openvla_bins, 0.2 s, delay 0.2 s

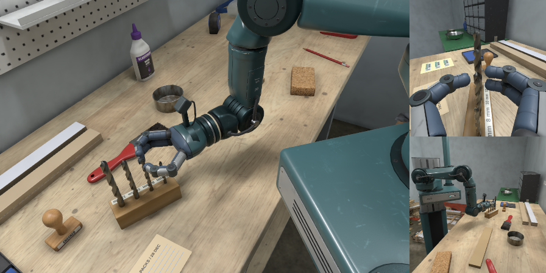R -113 48 520, -83 42 -35, -54 -53 65, 16, tips 0 -16 108, 10 15 109, -10 15 109. Camera 494, -8 -73 -68

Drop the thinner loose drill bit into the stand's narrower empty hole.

136 123 131 128 128 128 50 128 125 128 128 131 128 128 131 128
